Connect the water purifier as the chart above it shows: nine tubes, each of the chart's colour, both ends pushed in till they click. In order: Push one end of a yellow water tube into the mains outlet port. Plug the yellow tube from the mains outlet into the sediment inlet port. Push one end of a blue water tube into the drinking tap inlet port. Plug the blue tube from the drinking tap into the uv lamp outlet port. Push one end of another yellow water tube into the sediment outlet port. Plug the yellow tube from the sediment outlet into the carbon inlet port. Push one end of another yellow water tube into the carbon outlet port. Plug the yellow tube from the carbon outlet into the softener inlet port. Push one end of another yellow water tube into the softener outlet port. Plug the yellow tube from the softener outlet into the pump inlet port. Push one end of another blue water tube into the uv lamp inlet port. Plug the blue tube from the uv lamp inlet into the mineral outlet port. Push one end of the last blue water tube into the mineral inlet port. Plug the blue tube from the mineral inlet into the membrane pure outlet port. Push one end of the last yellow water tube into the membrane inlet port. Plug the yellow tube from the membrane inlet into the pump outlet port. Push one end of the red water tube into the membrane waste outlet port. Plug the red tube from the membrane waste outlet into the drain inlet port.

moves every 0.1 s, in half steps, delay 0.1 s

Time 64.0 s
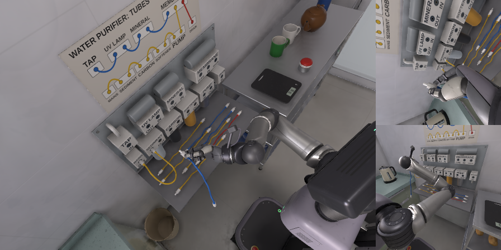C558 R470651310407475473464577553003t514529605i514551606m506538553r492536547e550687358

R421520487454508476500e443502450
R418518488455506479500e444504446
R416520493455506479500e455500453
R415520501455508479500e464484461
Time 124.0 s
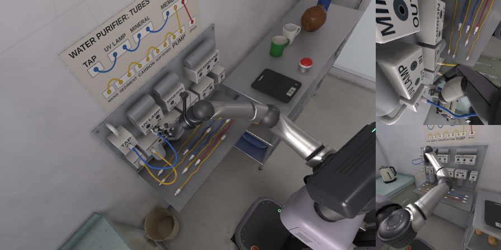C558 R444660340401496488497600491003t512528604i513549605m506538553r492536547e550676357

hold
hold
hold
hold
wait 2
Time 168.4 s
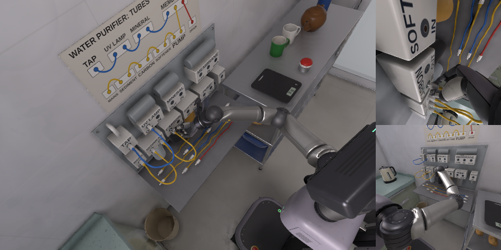C558 R453694359401493488494600493005t509528604i513553606m506538553r492536547e567697366

Rt501494500i500505499m500500502r500499502
Rt502495500m500499505r500499505
Rr500498507
Rt502498501m499500505r500499507
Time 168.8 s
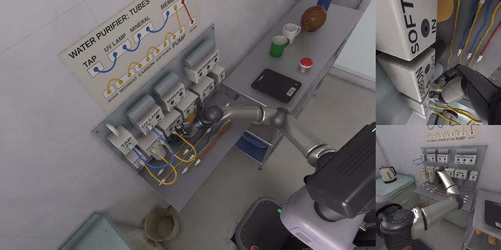C558 R453694359401493488494600493012t511523604i513557605m506537556r492535550e567697367

Rm499500505r500500507
Rr500500506
hold
hold
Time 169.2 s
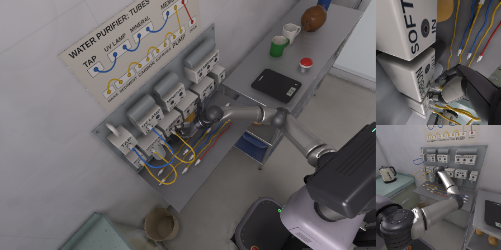C558 R453694359401493488494600493014t512521605i513558605m505537561r492534558e567697366

Rm500500501
Rr499501499
hold
Rr500500498
R503500493494502493500
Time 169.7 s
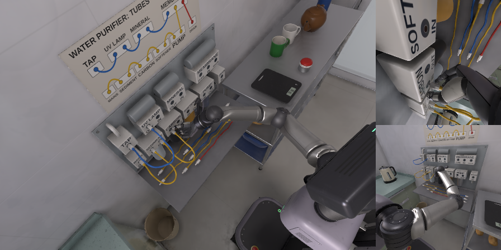C558 R453694359401493488494600493014t512521605i513558605m505537562r491534558e567697366

R506502490488504486500r500500498
R507502488488504486500
hold
Rr500500499
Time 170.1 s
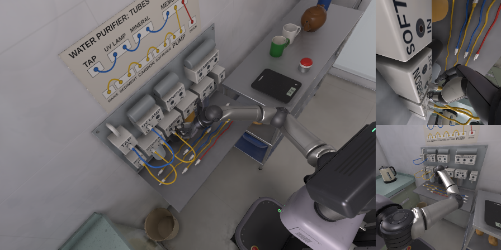C558 R453695358401498490500599488014t512521605i513558605m505537562r491534556e566696366

hold
hold
Rr501499500
hold
hold
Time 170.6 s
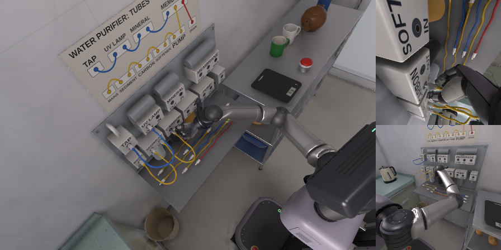C558 R454695358400499490500599488014t512521605i513558605m505537562r492533555e566696366

R500498496
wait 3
Rr500501500
hold
Rt501506500i500497501
hold
Ri500496500
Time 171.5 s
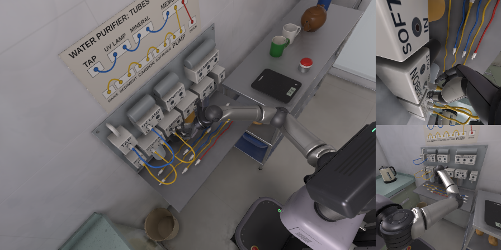C558 R453695358400499490500599488011t512524605i513558606m505537562r492534555e566696366

Rt500505500i500493500
R502498496t500505500
Rt500500499i501494500
Rt500503499
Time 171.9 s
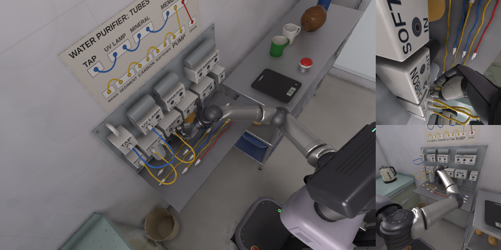C558 R454695358400499490500599488004t513527605i513552606m505537562r492534555e566696366

Rt500509497i501491497m500500499r500500499
Rt501515496i502487495m500500497r500500497
Rt501517495i502484494
Rm500500497
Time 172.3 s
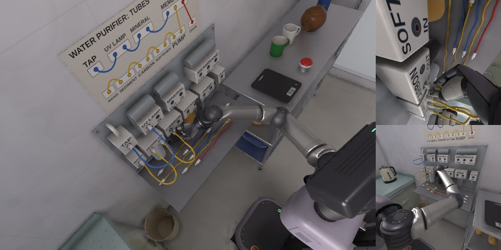C558 R454695358400499490500599488003t513528605i513550606m505537560r492534554e566696366

Rm500500497r500500498
Rr500500498
Rt502517494m500500497r500500498
hold
Rm500500498r500500498
Rm500500498
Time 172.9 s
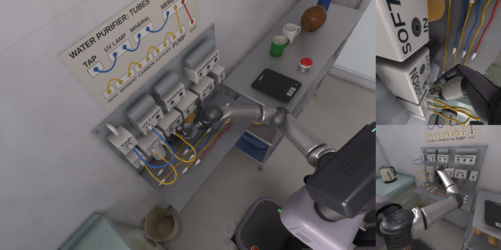C558 R454695358400499490500599488003t513528605i513549606m505537555r492534550e566696366

R499496497
R498494499m500500498r500501498
hold
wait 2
Rr499501499
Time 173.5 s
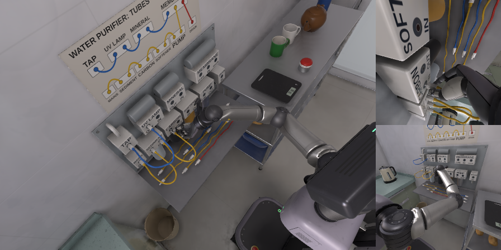C558 R454695358400499490500599488003t513528605i513550606m505537553r492535548e566696366

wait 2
R497496501t503525490i505476489
R493496506t505535481i508467480
R490496509t505536480i508466479
R488496514
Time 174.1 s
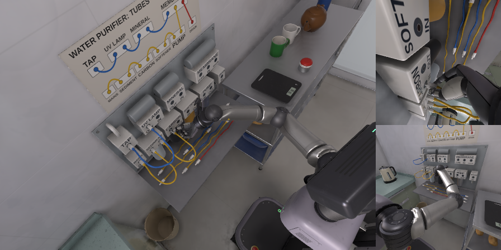C558 R453694358401499490501599488001t512530604i513550606m505537553r491536547e566696366

R487496516
R487496516
R486496518
R486496518500502500500
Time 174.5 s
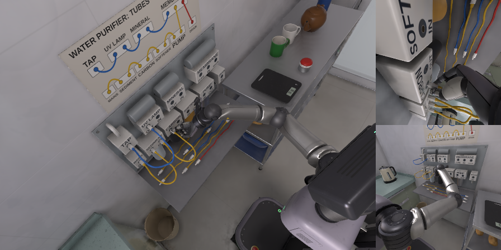C558 R453694359401500489501599488000t510532604i513551606m505537553r491536547e565695366

R486496518
R486496514
hold
R490496509
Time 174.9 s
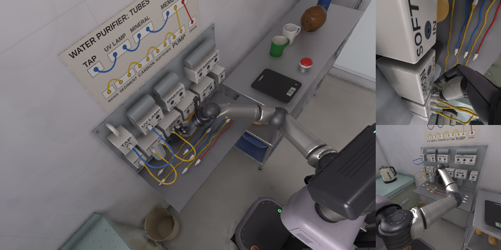C558 R452694360401500489502599487000t508532603i513552606m505537553r491536547e564695366

R496498500
R500500494
R504500491
R505500489
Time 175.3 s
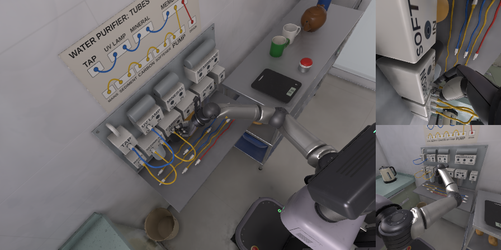C558 R452694360400500490501599487000t509532603i513552606m505537553r491536547e565695366

hold
hold
hold
R502498494t507532482
R499498497t506524489i506472486m500500502r501499502
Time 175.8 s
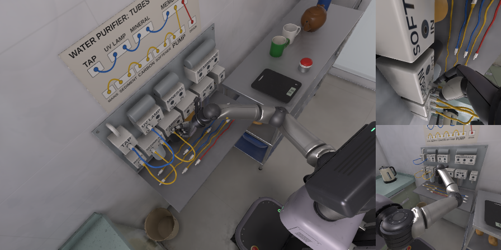C558 R452694360400500491501599488000t510532604i513551606m505537553r491536547e565695366

Rt504506497i502490495m500499506r501498505
R506498496t503492500i500504499m500499505r500499506
R534498501t503491501i500506500m500500507r500499505
R569498505t502490501i499506500r500499506e559514520
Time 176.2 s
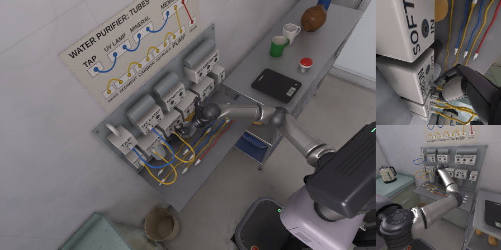C558 R453694359400500490501599488007t512526604i513554605m505536559r491535553e566695366

R605500503502498501500t500495501m500500502
R624504493506496500500t500499500i500501500m500500501r500500502
R634508476513492501500i500499500r500500499
R634514459522486500500
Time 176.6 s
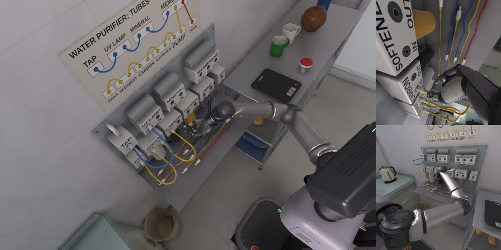C558 R471695360401499489500600490013t513522604i513558605m505536562r492534556e583697371

R629520441530480502500e634488506
R618526430536474502500e626482499
R603530426540472504500
R587530428542470504500
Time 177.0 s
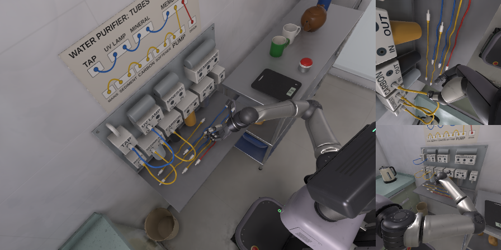C558 R491698350403500477498600508012t513522604i513557605m505536562r492534555e603695372

R565530438542470503500
R544530447542470503500
R521530459542470503500
R502530468543470505500
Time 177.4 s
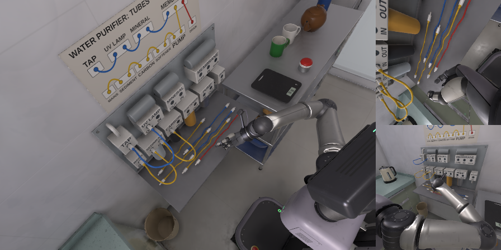C558 R500703340408505462493595531012t513522604i513557605m505536562r492534555e612694370

R488530476543472505500
R483530478543472505500
R479530478542472504500
R478530480542472504500
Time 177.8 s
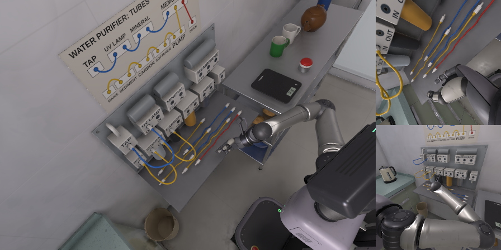C558 R499709337414513450483584551012t513522604i513557605m505536562r492534555e609695370

R478530480544472503500
R478528480544472503500
R478528480544472503500e471516503
R478528480542472504500e471518501
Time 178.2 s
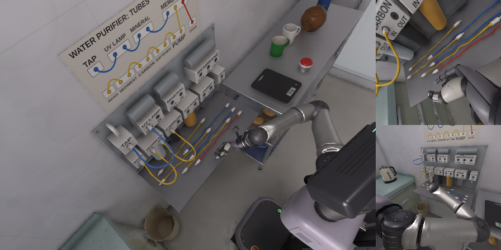C558 R496714333423525442472569566012t513522604i513557605m505536562r492534555e604697371

R479528478542472504500
R479528478542472504500
R479530478543472505500
R479528478543472505500
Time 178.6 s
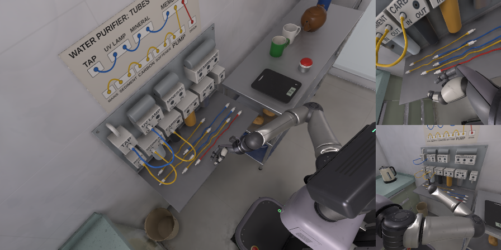C558 R492719330432537437459551575012t513522604i513557605m505536562r492534555e599700371

R480528476543472505500
R480528476543472505500
R479528478543472505500
R479528478542472504500
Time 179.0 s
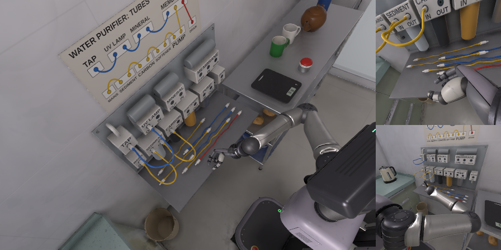C558 R489724326440550438445531578012t513522604i513557605m505536562r492534555e594701371

R479528478542472503500
R475530477542472503500e461512495
R458532482542472504500
R439534490540474504500
